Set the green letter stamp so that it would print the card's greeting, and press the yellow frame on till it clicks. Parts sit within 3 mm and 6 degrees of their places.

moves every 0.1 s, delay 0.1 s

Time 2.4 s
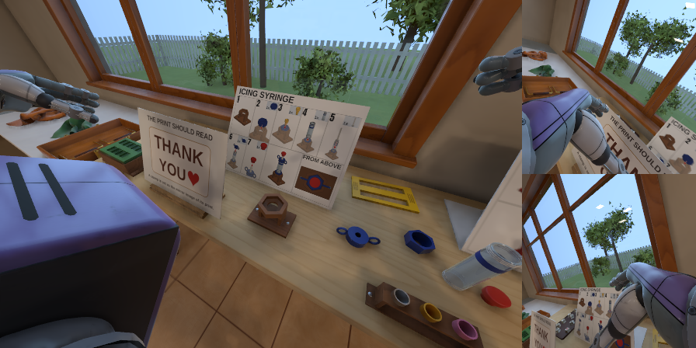C540 R556513288427552543529467590096t515488623i521606624m504606625r487607622e595569225 L416531334568555548557502418096t515512623i521394624m504394625r487393622e391574261

hold
R500497500e504495494 L500498500
R499491499e510485485 L500492499e499493499
R499483498501500499500e512474478 L499484499e499485499
R499475498e511466476 L499476499501500499500e498478500
R500470499e509461479 L499471499e497474503
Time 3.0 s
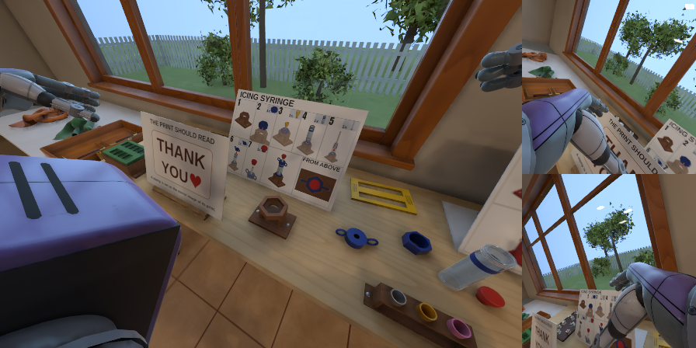C540 R556512289427553543529466590096t515488623i521606624m504606625r487607622e599567221 L417530335568555549557502418096t515512623i521394624m504394625r487393622e392575262

R500469500e507461483 L500470499e496473504
R500473499e503467485 L500474500e497476503
R499477499501500500500e500472486 L500478500e499479501
R499477499e499471486 L499478500501500500500e499479501
R499479500e498472486 L500478499e499480500
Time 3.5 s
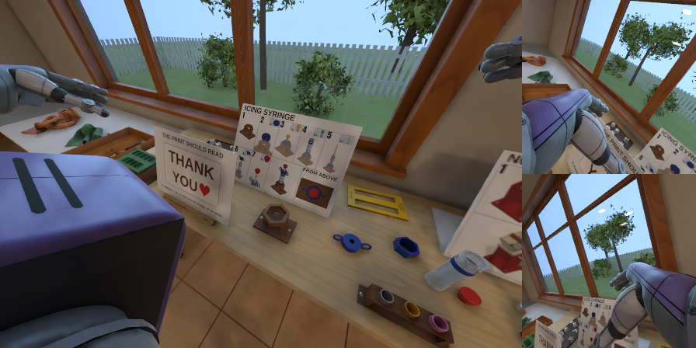C540 R559511292427552544529466589096t515488623i521606624m504606625r487607622e604562216 L420529339569553549557502418096t515512623i521394624m504394625r487393622e393576267

R500480500e497473486 L500480500e499480501
R501482500e496474486 L500481500e499481502
R501482501e496473484 L500482501499500500500e499481503
R502489502499500501500e494476482 L501487501499500501500e501484501
R502498503498500501500e494484484 L502494502499500501500e502490501
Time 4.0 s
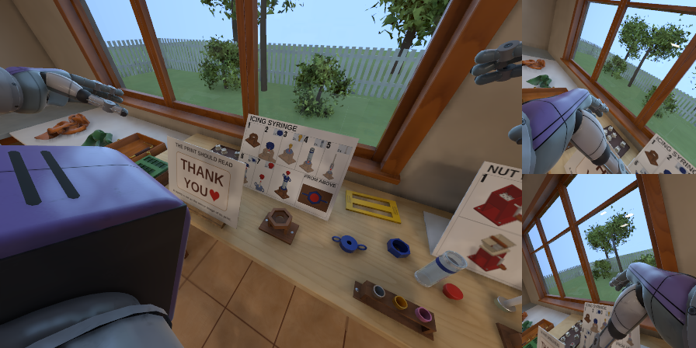C540 R563513298427552544529465589096t515488623i521606624m504606625r487607622e607560215 L424532345569553549557502418096t515512623i521394624m504394625r487393622e397578274

R503503503e497493491 L502500502499500501500e502497501
Le501500502
hold
hold
hold
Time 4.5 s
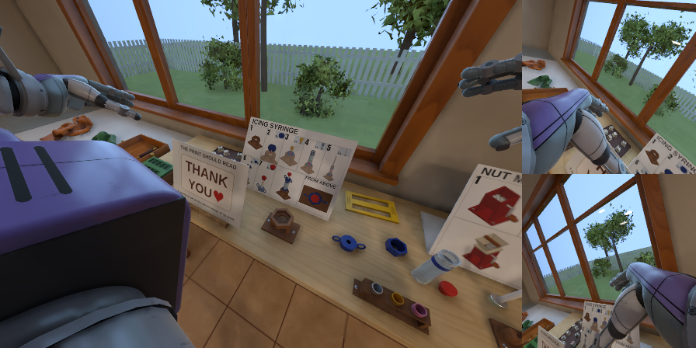C540 R566518302426552543529468590096t515488623i521606624m504606625r487607622e608560213 L426535347568555548557502418096t515512623i521394624m504394625r487393622e400579277

hold
B500502499
B499504499
B499507498
B498509498
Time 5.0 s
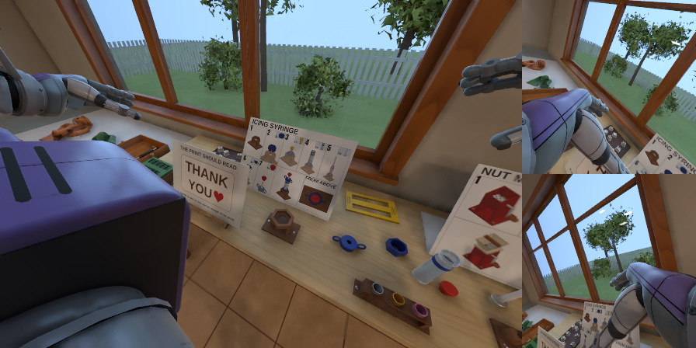C540 R566517302426552543529467590096t515488623i521606624m504606625r487607622e608559213 L426535347568555548557502418096t515512623i521394624m504394625r487393622e400579277

B498512497
B498514496
B498516495
B498517494
B497519494
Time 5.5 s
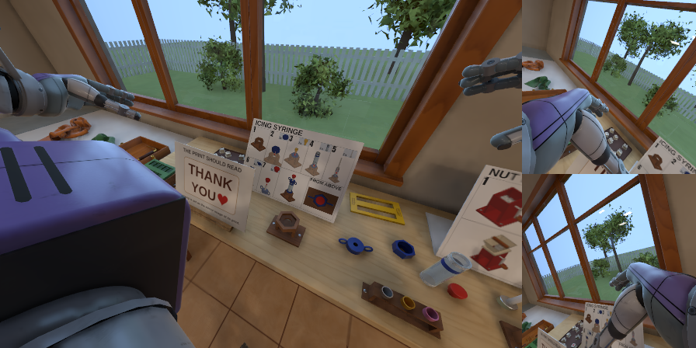C540 R566517301426552543529467590096t515488623i521606624m504606625r487607622e609559213 L426535347568555548557502418096t515512623i521394624m504394625r487393622e400579276

B497521494
B496524493
B496526492
B496528492
B496529492
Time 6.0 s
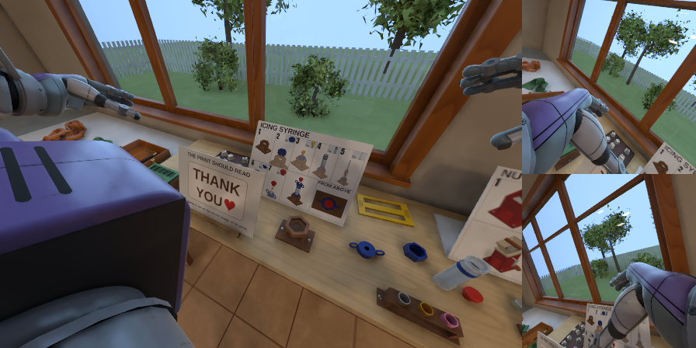C540 R566517301426552543529467590096t515488623i521606624m504606625r487607622e609559213 L426534347568555548557502418096t515512623i521394624m504394625r487393622e401579276

B495530491
B495531490
B495533490
B495535490
B495537490
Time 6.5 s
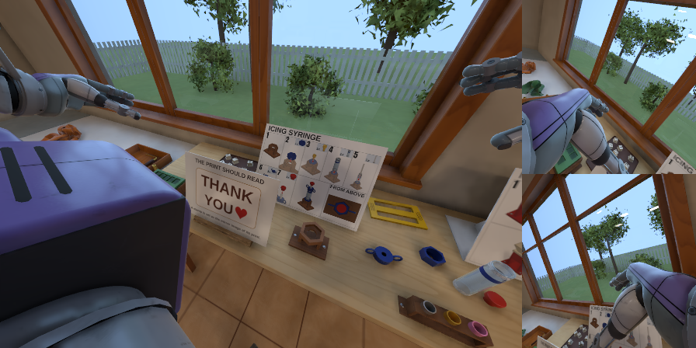C540 R566517301426552543529467590096t515488623i521606624m504606625r487607622e609559213 L426534347568555548557502418096t515512623i521394624m504394625r487393622e401579276

B495537489
B494538488
B494539488
B494541488
B494541488
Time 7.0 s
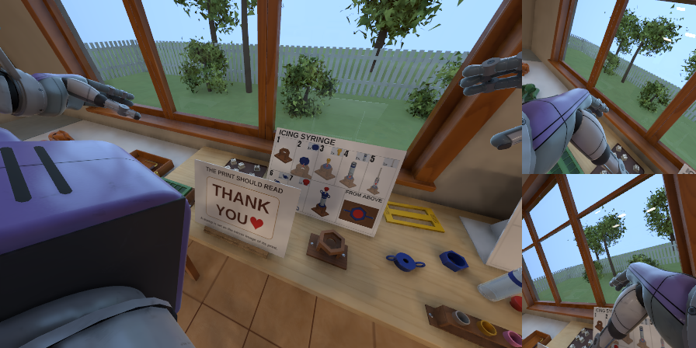C540 R566517301426552543529467590096t515488623i521606624m504606625r487607622e610559213 L426534347568555548557502418096t515512623i521394624m504394625r487393622e401579276

B494542488
B494542488
B494542488
B493543487
B493543487
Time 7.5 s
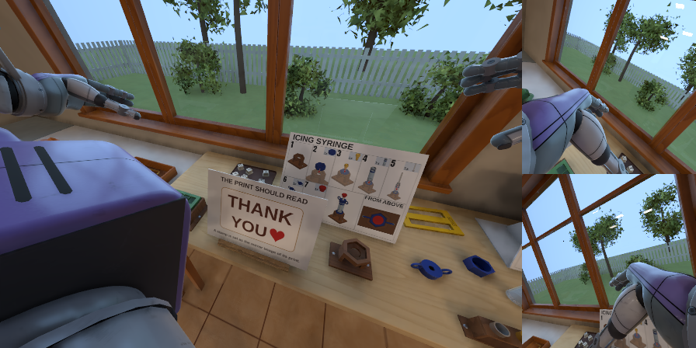C540 R566517301426552543529467590096t515488623i521606624m504606625r487607622e610559213 L426534347568555548557502418096t515512623i521394624m504394625r487393622e401579275

B494544487
B494543487
B494543487
B494543487
B494542488
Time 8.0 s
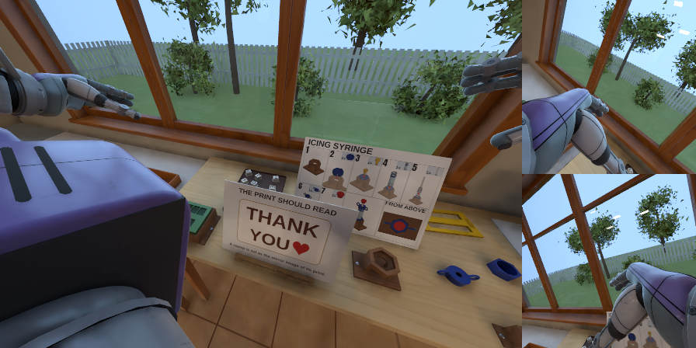C540 R566517301426552543529467590096t515488623i521606624m504606625r487607622e610559213 L426535347568555548557502418096t515512623i521394624m504394625r487393622e401579275

B494542488
B494542488
B494541488
B494540488
B494538488
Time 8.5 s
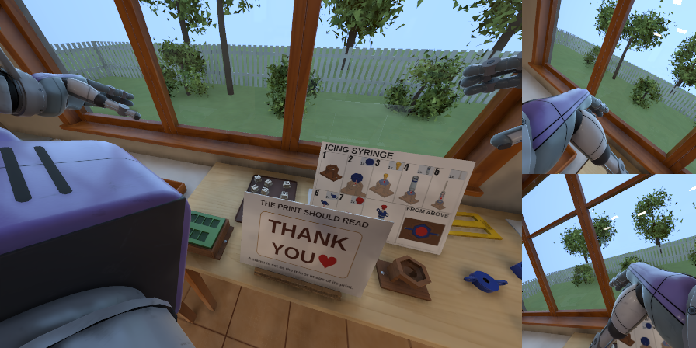C540 R566517301426552543529467590096t515488623i521606624m504606625r487607622e610559213 L426535347568555548557502418096t515512623i521394624m504394625r487393622e401579275

B494538489
B494537489
B495534490
B495533490
B496532491
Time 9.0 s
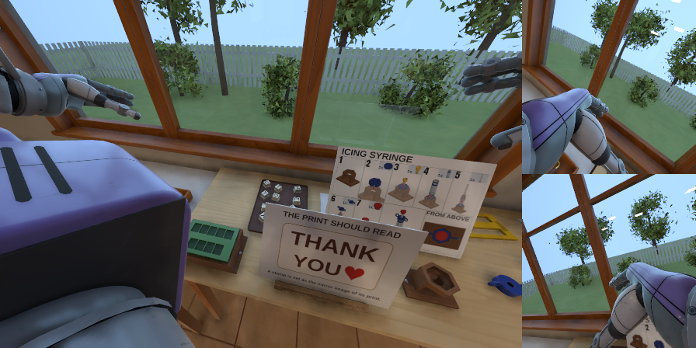C540 R566517301427552543529467590096t515488623i521606624m504606625r487607622e610559213 L426535347568555548557502418096t515512623i521394624m504394625r487393622e401579276

B496530491
B496529491
B496527492
B496526492
B496523493
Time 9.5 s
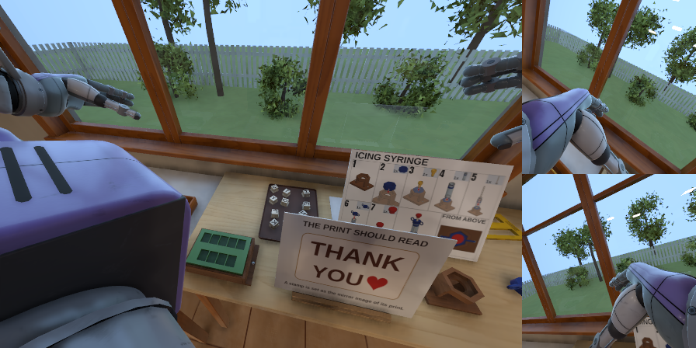C540 R566517301426552543529467590096t515488623i521606624m504606625r487607622e609559213 L426534347568555548557502418096t515512623i521394624m504394625r487393622e401579276

B496521494
B497519495
B498518495
B498516495
B498513496
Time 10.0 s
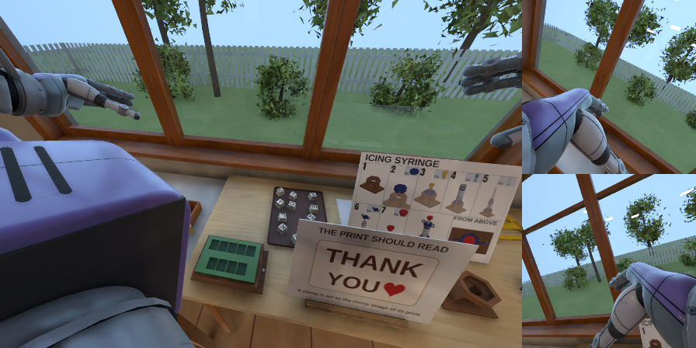C540 R566517301426552543529467590096t515488623i521606624m504606625r487607622e609559213 L426534347568555548557502418096t515512623i521394624m504394625r487393622e400579276

B498510497
B499508498
B499506498
B499504498
hold
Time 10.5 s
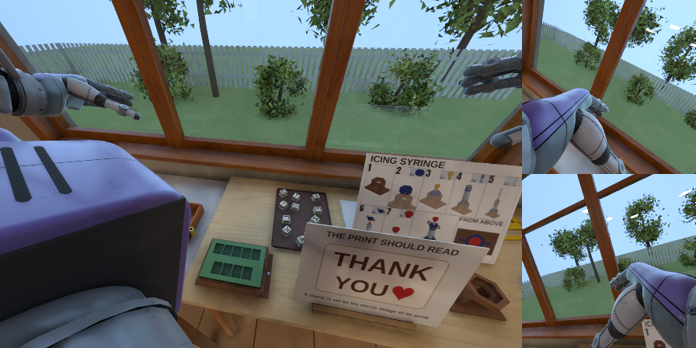C540 R566517301426552543529467590096t515488623i521606624m504606625r487607622e608559213 L426534347568555548557502418096t515512623i521394624m504394625r487393622e400579276

hold
hold
hold
hold
hold
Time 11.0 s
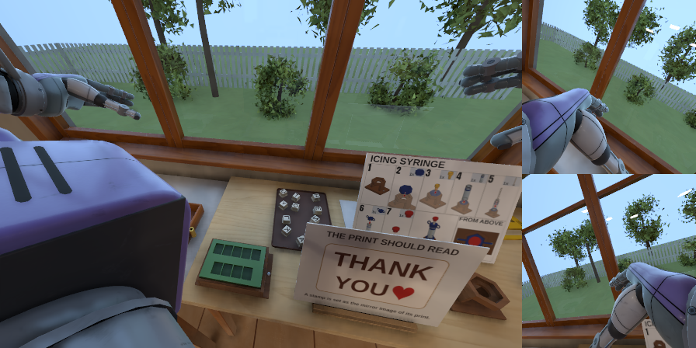C540 R566517301426552543529467590096t515488623i521606624m504606625r487607622e608559213 L426534347568555548557502418096t515512623i521394624m504394625r487393622e400579277

hold
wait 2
Li498500500m500512501r500507501
Li496500500m500543488r500533498
Li495500500m501558464r502561474
Lm502541455r502553453
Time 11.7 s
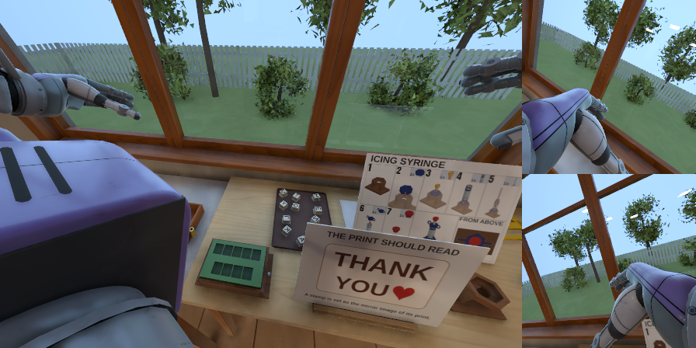C540 R566517301426552543529467590096t515488623i521606624m504606625r487607622e608559213 L426534347568555548557502418093t515512623i519395624m504414624r487407623e400579277

Li498500500m502517467r504526452
Lm501504487r501506475
Lm500502493
Lr500500495
L503504501500501500500t500495501i500505501m500500497
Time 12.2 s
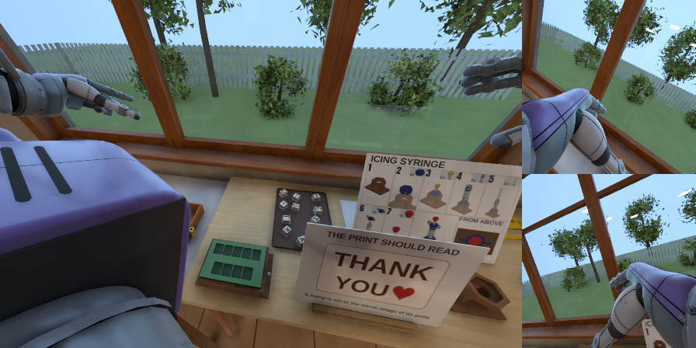C540 R566517301426552543529467590096t515488623i521606624m504606625r487607622e608559213 L426534347568555548557502418072t515512623i515395624m506457577r490460570e400579277

L509512503501504501500t500490502i500510502
L516522506501508502500t500488501i500512501
L524533508501512503500t500488500i500513500
L530539510501514504500t500490500i500511500
L533542510501515505500t500489500i500512500
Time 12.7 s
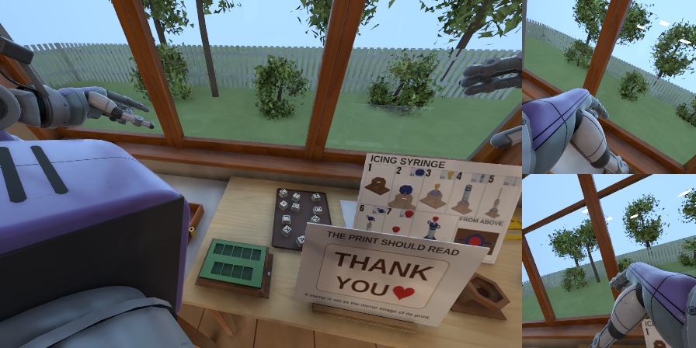C540 R566517301426552543529467590096t515488623i521606624m504606625r487607622e608559213 L433543349571556542548504412051t515499625i515409625m506457574r490460566e403584274

L533540509500514505500t500488500i500512500
L534541509498512506500t500490500i500512500
L536539509496511507500t500491500i500505500
L538538508495510509500t500492500i500505500
L540536507493508510500t500493499i500510498m500500499
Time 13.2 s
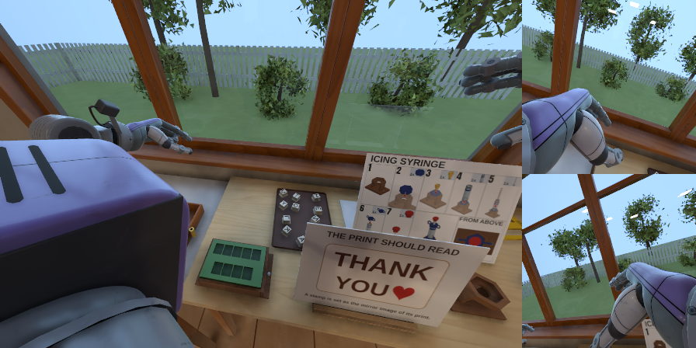C540 R566517301427552543529467590096t515488623i521606624m504606625r487607622e608559213 L450564353573564523526506404026t515483625i515426626m506457574r490460566e409591269

L541533507492507511500t500500499i500502500m500500501
L543530508490507511500t500497499i500503499m500500501
L545529509489507511500t501483496i502515496m500500498r500500498
L546528509489507511500t500500501i500501500m500499500r500500501
L545528509489508511500i499493502m500500501r500500501
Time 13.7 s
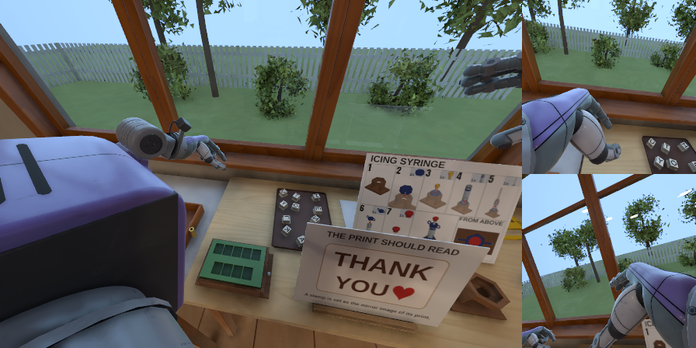C540 R566517301427553543529467590096t515488623i521606624m504606625r487607622e608559213 L472582357562579502511494401011t515472623i516436624m506457574r490460565e408586281

L545530509488508511500t499508502m500500501
L542531509488509511500e521484545
L539530508489509511500e530492540
L535527507490508509500
L529522505492507507500
